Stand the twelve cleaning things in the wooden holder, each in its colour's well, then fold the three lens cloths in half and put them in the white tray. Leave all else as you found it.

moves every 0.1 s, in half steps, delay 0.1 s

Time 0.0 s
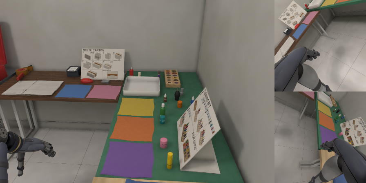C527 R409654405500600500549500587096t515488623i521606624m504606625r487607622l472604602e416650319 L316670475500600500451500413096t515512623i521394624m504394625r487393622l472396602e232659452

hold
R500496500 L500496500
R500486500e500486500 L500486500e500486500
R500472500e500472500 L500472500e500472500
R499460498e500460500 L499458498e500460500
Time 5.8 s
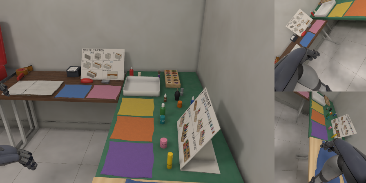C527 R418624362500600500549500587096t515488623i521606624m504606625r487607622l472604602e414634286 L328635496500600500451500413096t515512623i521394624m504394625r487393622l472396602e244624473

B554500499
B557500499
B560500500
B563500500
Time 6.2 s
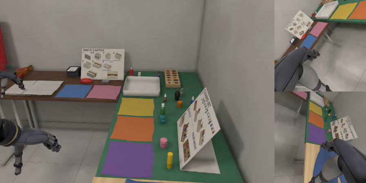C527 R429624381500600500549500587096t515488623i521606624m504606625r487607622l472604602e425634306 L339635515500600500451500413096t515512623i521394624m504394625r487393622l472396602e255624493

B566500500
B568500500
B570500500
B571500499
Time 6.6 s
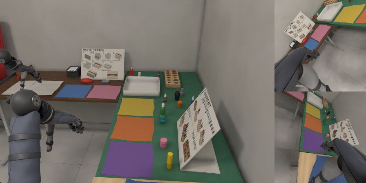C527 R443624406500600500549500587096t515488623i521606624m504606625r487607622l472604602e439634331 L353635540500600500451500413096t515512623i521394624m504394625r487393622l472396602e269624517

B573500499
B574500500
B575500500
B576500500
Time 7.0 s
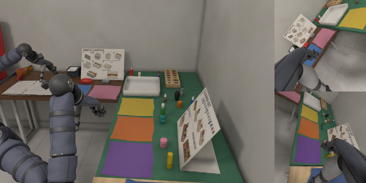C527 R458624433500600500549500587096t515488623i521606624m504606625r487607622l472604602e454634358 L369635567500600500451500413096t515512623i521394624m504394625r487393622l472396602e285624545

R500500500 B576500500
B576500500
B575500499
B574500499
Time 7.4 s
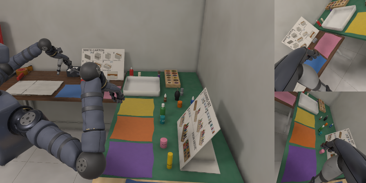C527 R475624462500600500549500587096t515488623i521606624m504606625r487607622l472604602e470634386 L385635596500600500451500413096t515512623i521394624m504394625r487393622l472396602e301624573

B573500500
B572500500
B570500500
B568500500
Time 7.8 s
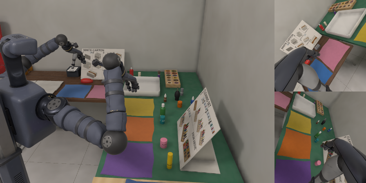C527 R490624489500600500549500587096t515488623i521606624m504606625r487607622l472604602e486634414 L401635623500600500451500413096t515512623i521394624m504394625r487393622l472396602e317624601

B565500500
B563500499
B560500499
B557500500
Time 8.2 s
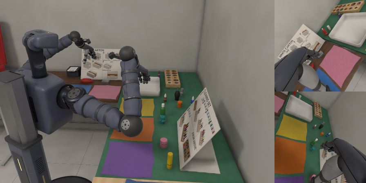C527 R504624514500600500549500587096t515488623i521606624m504606625r487607622l472604602e500634438 L415635648500600500451500413096t515512623i521394624m504394625r487393622l472396602e331624626

B553500500
B549500500
B545500500
B542500500
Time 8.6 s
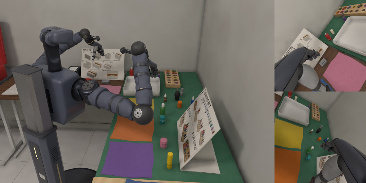C527 R516624534500600500549500587096t515488623i521606624m504606625r487607622l472604602e512634458 L427636669500600500450500413096t515512623i521394624m504394625r487393622l472396602e343624646

B538500500
B533500500
B528500500
B523500500
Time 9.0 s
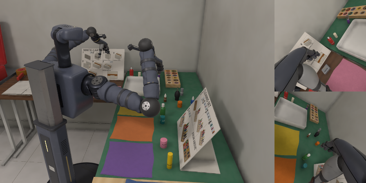C527 R524624549500600500549500587096t515488623i521606624m504606625r487607622l472604602e520634473 L435636683500600500450500413096t515512623i521394624m504394625r487393622l472396602e351624660

B519500500
B514500500
B509500500
hold
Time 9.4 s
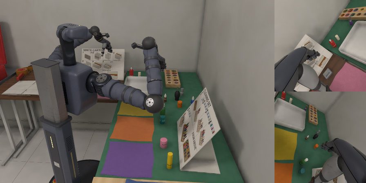C527 R529624556500600500549500587096t515488623i521606624m504606625r487607622l472604602e524634480 L439635690500600500450500413096t515512623i521394624m504394625r487393622l472396602e355624668

hold
hold
hold
hold
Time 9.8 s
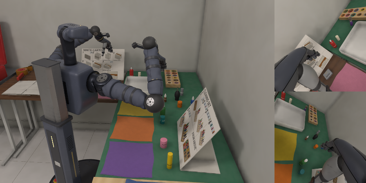C527 R529624556500600500549500587096t515488623i521606624m504606625r487607622l472604602e524634481 L440635691500600500450500413096t515512623i521394624m504394625r487393622l472396602e356624668

hold
B507500500
B518500500
B526500500
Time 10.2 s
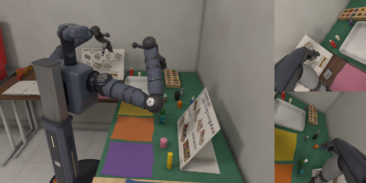C527 R529624556500600500549500587096t515488623i521606624m504606625r487607622l472604602e525634482 L440635691500600500450500413096t515512623i521394624m504394625r487393622l472396602e356624669

B522500500
B511500499
B504500494
B504500486
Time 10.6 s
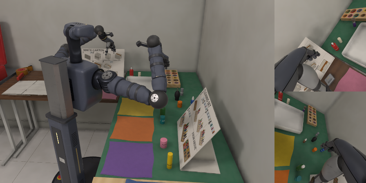C527 R534625566499600499549501587096t515488623i521606624m504606625r487607622l472604602e529634489 L445637701499600499450499413096t515512623i521394624m504394625r487393622l472396602e360624676

B507500476
R506504506 L507506507 B511500467
B516499458
L503500498 B519499451
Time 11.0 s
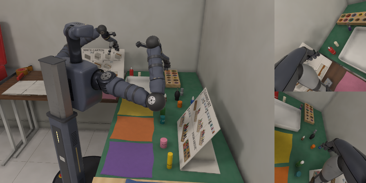C527 R535624559500600500554500584096t515488623i521606624m504606625r487607622l472604602e526634484 L452635698500600500446500416096t515512623i521394624m504394625r487393622l472396602e370624682

B521499445
R501500497 B522499439
B525498432
L503500501 B527498427
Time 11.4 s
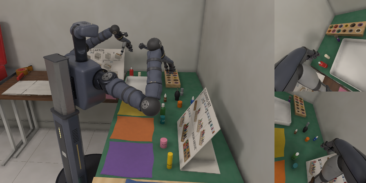C527 R540624544500600500568500574096t515488623i521606624m504606625r487607622l472604602e519634472 L483635695500600500432500426096t515512623i521394624m504394625r487393622l472396602e397624693

R502500499 B528498424
B529498421
B530498418
R499500498 B531497418
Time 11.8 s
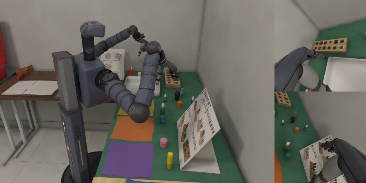C527 R542624524500600500583500556096t515488623i521606624m504606625r487607622l472604602e505634458 L522635684500600500417500444096t515512623i521394624m504394625r487393622l472396602e436624701

B531497418
B530497420
B529498423
B528498425
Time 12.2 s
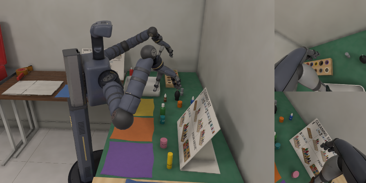C527 R540624504500600500593500537096t515488623i521606624m504606625r487607622l472604602e486634447 L555635664500600500407500463096t515512623i521394624m504394625r487393622l472396602e481624699

B527498428
B525498432
B522498439
L498500501 B520498446
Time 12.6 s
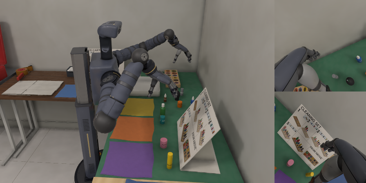C527 R532624483500600500599500513096t515488623i521606624m504606625r487607622l472604602e469634441 L586635635500600500401500487096t515512623i521394624m504394625r487393622l472396602e518624688

B518499453
R499498503 B515499461
L499500503 B511499469
B508499477
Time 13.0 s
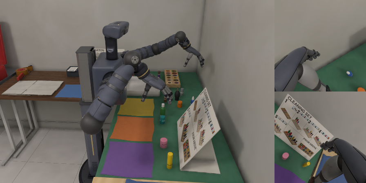C527 R525624471500600500600500498096t515488623i521606624m504606625r487607622l472604602e457634440 L601635614500600500400500502096t515512623i521394624m504394625r487393622l472396602e541624677

L497498502 B505499486
R499500503 L498498504 B502499493
hold
hold
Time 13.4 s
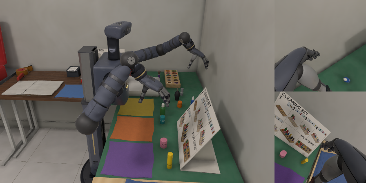C527 R523624468500600500600500494096t515488623i521606624m504606625r487607622l472604602e453634439 L605635607500600500400500506096t515512623i521394624m504394625r487393622l472396602e548624673

hold
hold
hold
hold
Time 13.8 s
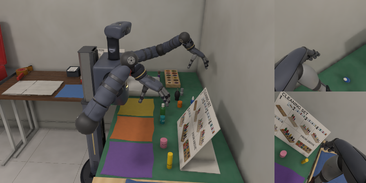C527 R522624468500600500600500493096t515488623i521606624m504606625r487607622l472604602e453634439 L605635607500600500400500507096t515512623i521394624m504394625r487393622l472396602e548624673

B500500500
hold
Li501500500r500511501l500502501
Li502500500m501500500r500542494l502524507
Li502500500m502500500r502563467l506554496
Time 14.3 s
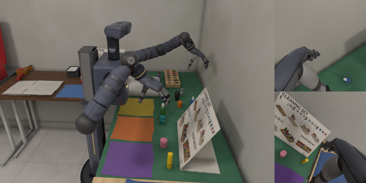C527 R522624468500600500600500493096t515488623i521606624m504606625r487607622l472604602e453634439 L605635607500600500400500507096t515512623i522395624m504394625r487401622l472398603e548624673

Lr503550448l507561468
Lr502523457l505538455
Ll501510466
Ll500499484
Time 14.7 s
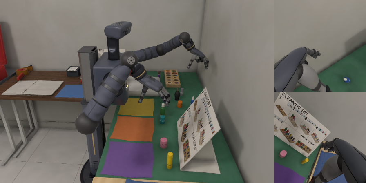C527 R522624468500600500600500493096t515488623i521606624m504606625r487607622l472604602e453634439 L605635607500600500400500507096t515512623i523394624m506394625r490460572l479463570e548624673

Lt500499500i501502501m500501500r500499495
L496506501500498500500t500491501i501512501m500509500l501500496
L489516502500496500500t500489501i500514501m500512500
L482530502500492500500t500486501i500511500m500512500
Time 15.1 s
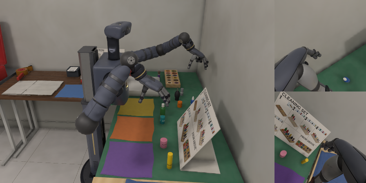C527 R522624468500600500600500493096t515488623i521606624m504606625r487607622l472604602e453634439 L604636607500600500400500506091t515507624i524403626m506399625r490460567l479461560e548625673

L475538502500488500500t500489500i500503499m500512500
L471548503500486500500t500489501i500504500m500505500r500500499
L464558504500484500500t500496500m500503500r501500500
L460568505500480500500t500491500i500505501m500504500r500500499
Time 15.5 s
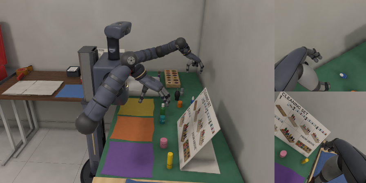C527 R522624468500600500600500493096t515488623i521606624m504606625r487607622l472604602e453634439 L598645608500600500400500497066t515492625i524411625m506411625r490460566l479461559e546629676

L457570504500480500500t501481498i499509500m500509499r500500497l500499498
L458568502501480502500t500496500i500503500m500503500r499500500l500499500
L461562502501482502500t500508500i500498499m500498500r500500501l500500501e494514509
L466554503500484500500e491500516
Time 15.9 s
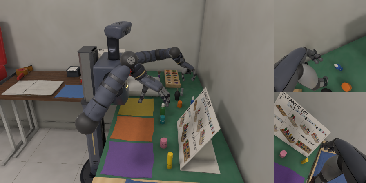C527 R522624468500600500600500493096t515488623i521606624m504606625r487607622l472604602e453634439 L589660608500600500402500482050t515482624i523417626m506417625r490460565l479460558e545636678

L473544503500488500500e493498512
L479532502498490501500t500503500i500499500
L487522502
L491514501501496502500
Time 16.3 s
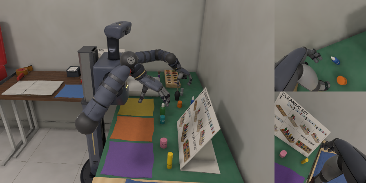C527 R522624468500600500600500493096t515488623i521606624m504606625r487607622l472604602e453634439 L584669609500600499404500473064t515492625i524413625m506414625r490460566l479461560e544636680

L496506501
hold
hold
L499510498500496500500i500501500
L496522498500492500500t500494500i500504500m500503500r500500499l500500499e502494496
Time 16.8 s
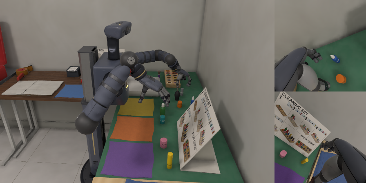C527 R522624468500600500600500493096t515488623i521606624m504606625r487607622l472604602e453634439 L583670609500600500404500472064t515493625i524413625m506414625r490460566l479461560e544637680

Re501502502 L495536496500488500500t500498500i500502500m500502500r500500501l501500500e506494494
L494544494500484500500t500493500i500504501m500504500r500500499l500500499e508502487
L493552493500482500500t500501500i500499500m501500500r500500501l500500501e511504483
L494554494500480500500i500499500e511502483
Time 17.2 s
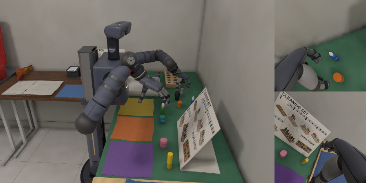C527 R522624468500600500600500493096t515488623i521606624m504606625r487607622l472604602e453634439 L582677608500600500407500464058t515489625i523416625m506416625r490460566l479461559e545638678

L492550496500482500500e509512482
L492542496500484500500m500499500e509510482
L495530496500488500500e508496487
L496520498500492500500e506492491
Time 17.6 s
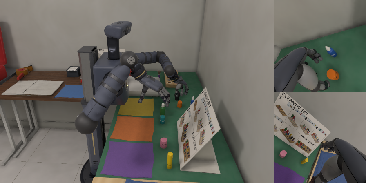C527 R522624468500600500600500493096t515488623i521606624m504606625r487607622l472604602e452634439 L581688607500600500412500452060t515490625i524415625m507416625r490460566l479461560e547639675

L499510498
hold
hold
hold
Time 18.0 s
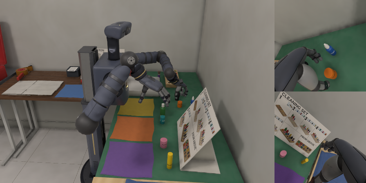C527 R522624468500600500600500493096t515488623i521606624m504606625r487607622l472604602e453634439 L580691606500600500414500449060t515490625i524415625m507415625r490460566l479461560e548638673

L500510500t500496500i500504500m500504500
L498520501t500491500r500500499l500500499
L498530501t500497500i500503500m500503500
L500536500t500490499i500506500m500505499
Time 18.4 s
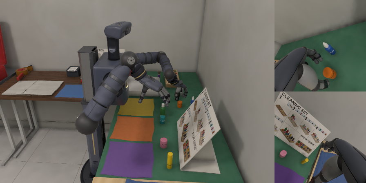C527 R522624468500600500600500493096t515488623i521606624m504606625r487607622l472604602e453634439 L580693606500600500414500449051t515485625i523419625m507419625r490460566l478461559e548639673

L500536500t500502500i500501500m500501500l501500500
L498534501
L500526500
L500518500
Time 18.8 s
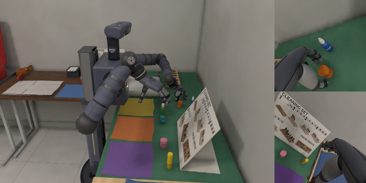C527 R522624468500600500600500493096t515488623i521606624m504606625r487607622l472604602e453634439 L580701606500600500414500449050t515485625i524421625m507420625r490460566l479461559e547643673

L500510500
hold
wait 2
Lt500495500i500505500m500505500
hold
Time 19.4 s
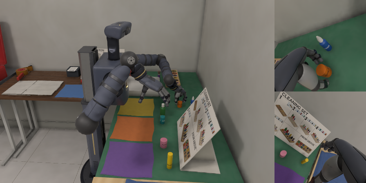C527 R522624468500600500600500493096t515488623i521606624m504606625r487607622l472604602e453634439 L580703606500600500414500449051t515486625i524420625m507420625r490460566l479461559e547645673

Lt500495500i500505500m500505500
Lt500496500i500505500m500505500
Lt500496500i500505500m500505500
Lt500496500i500505500m500505500
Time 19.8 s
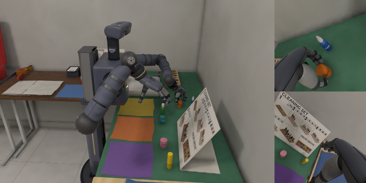C527 R522624468500600500600500493096t515488623i521606624m504606625r487607622l472604602e453634439 L580703606500600500414500449039t515481625i523426625m507426625r490460566l479461559e547645673

Lt500495500i500505500m500505500
Lt500495500i500505500m500505500
Lt500495500i500505500m500505500
Lt500497499i500501500m500501500
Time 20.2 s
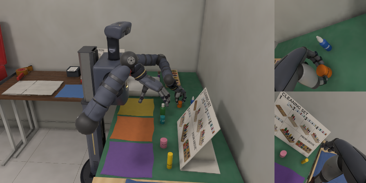C527 R522624468500600500600500493096t515488623i521606624m504606625r487607622l472604602e453634439 L580703606500600500414500449029t515477625i524432626m507432625r490460566l479461559e547645673

Lt500492498i500502499m500502499r500500499l500500499
Lt501488497i499504499m499504498r500500497l500500497
Lt501487497i499505499m499506498
Li499506498r500500497l501500497
